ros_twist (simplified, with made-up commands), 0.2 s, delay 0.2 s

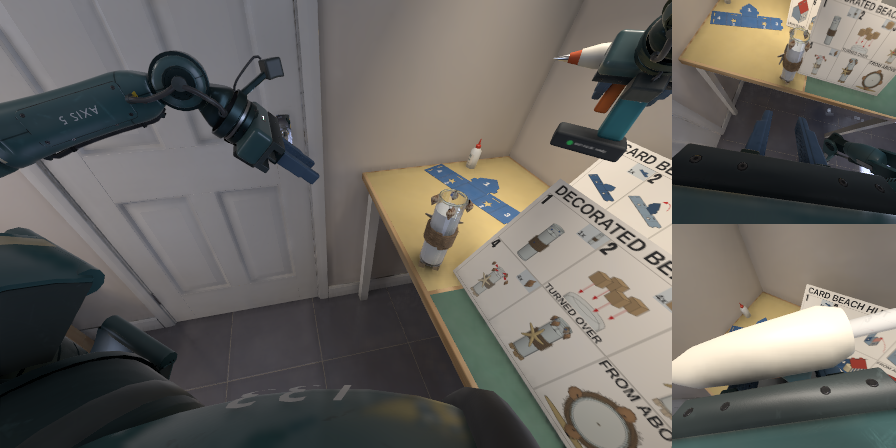R 718 -182 422, 77 -16 -61, -18 -98 3, 54. L 437 251 321, 46 -54 -71, -76 -65 0, 32. Base. Camera 102 34 566, 66 32 -68, 44 -90 0

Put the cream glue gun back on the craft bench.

right_twist: {linear: {x: 0.000, y: 0.000, z: 0.000}, angular: {x: 0.00, y: 0.00, z: 0.00}}
right_gripper: {position: 0.052}
left_twist: {linear: {x: 0.000, y: 0.000, z: 0.000}, angular: {x: 0.00, y: 0.00, z: 0.00}}
left_gripper: {position: 0.032}
cmd_vel: {linear: {x: 0.150, y: 0.127}, angular: {z: 0.12}}
